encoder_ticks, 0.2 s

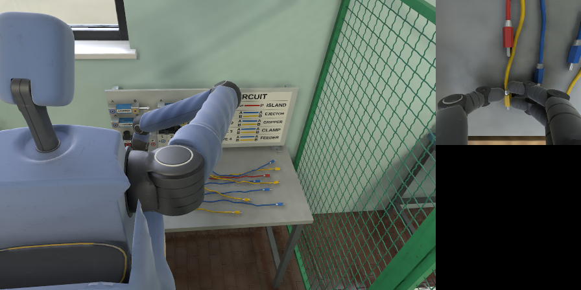R joints 78 23 -118 92 -50 -9 -20, 704 -35 9, 0 14 -99, -100 6 1, 6, tips 0 -18 159, 15 7 160, -15 15 161. Torso joints 914. Base. Camera -428 -253 1289, 73 -11 -68, -11 -99 5
2938,2312,710,3091,1474,1947,1820,6,0,-18,159,15,7,160,-15,15,161,914,0,0,2048

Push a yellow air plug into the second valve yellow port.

2957,2323,721,3119,1454,1950,1835,0,0,-14,157,15,3,158,-15,10,159,914,0,0,2048
